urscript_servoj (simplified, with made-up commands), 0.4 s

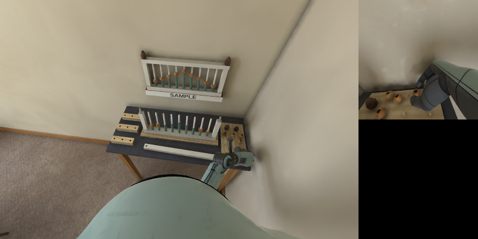R joints 45 -1 94 -38 -47 107, 437 -458 860, 63 -37 -68, -51 -86 0, 16, tips 20 31 149, 21 81 150, 8 52 90, -13 48 79. Torso joints 715. Base. Head -9 53. Camera 104 -13 1687, 60 -10 -79, -16 -99 0
servoj([0.7775, -0.0256, 1.6474, -0.6554, -0.8167, 1.8727])
rq_move(219)
set_thumb([0.020, 0.031, 0.149])
set_index([0.021, 0.081, 0.150])
set_middle([0.008, 0.052, 0.090])
set_ring([-0.013, 0.048, 0.079])
set_torso([0.715])
set_base([0.000, 0.000, 0.0000])
set_head([-0.1602, 0.9181])

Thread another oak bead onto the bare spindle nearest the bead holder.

servoj([0.7812, -0.0157, 1.6208, -0.6691, -0.8041, 1.8882])
rq_move(216)
set_thumb([0.019, 0.030, 0.149])
set_index([0.020, 0.082, 0.150])
set_middle([0.007, 0.053, 0.090])
set_base([0.000, 0.000, 0.0003])
set_head([-0.1587, 0.9182])
